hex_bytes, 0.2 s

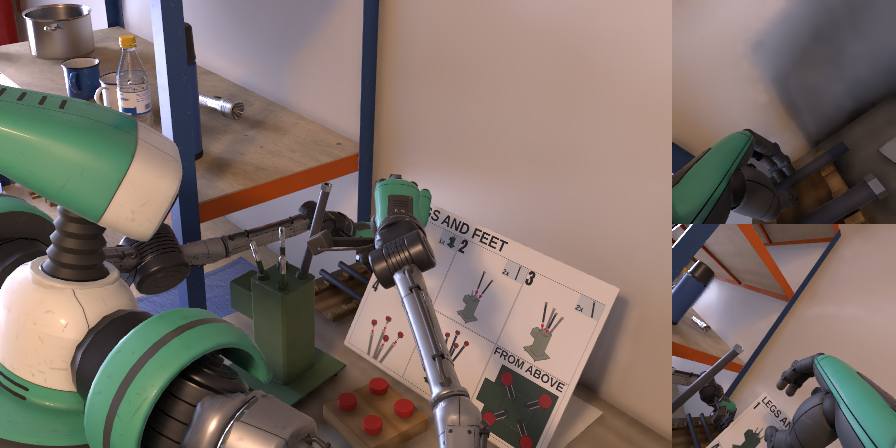R 79 552 1019, 0 70 71, 8 -71 70, 44, tips 15 17 124, 24 76 125, 6 76 125, -10 40 67, -21 39 60. L 104 871 1397, 23 96 16, -75 27 -60, 10, tips 15 -35 125, 24 -60 125, 6 -60 126, -10 -40 65, -21 -39 59. Base. Camera 897, 1 48 88, 100 -1 0

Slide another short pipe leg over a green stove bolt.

8008008008008008008968008008008008008008008008008008008008008008008017F77E3800800800FFF8007ED7FE8008008008008008008008007F1800800800800800800
